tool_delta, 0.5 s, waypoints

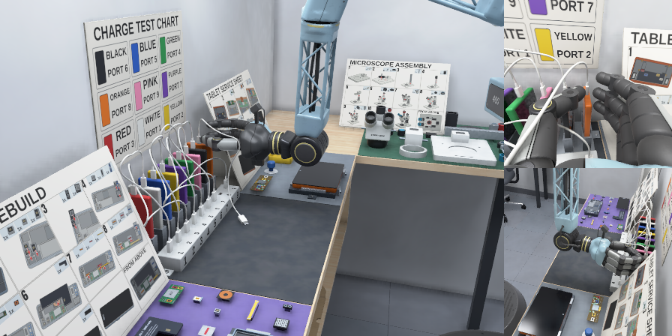R -108 397 1258, -92 5 38, 38 2 92, 12, tips 0 -16 176, 30 22 178, 0 19 178, -30 23 178. Base. Camera 574, 0 36 93, 100 -1 0

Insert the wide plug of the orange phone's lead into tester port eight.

R503504466501500500501t500500500i500500500m500500500r500500500 B500500500
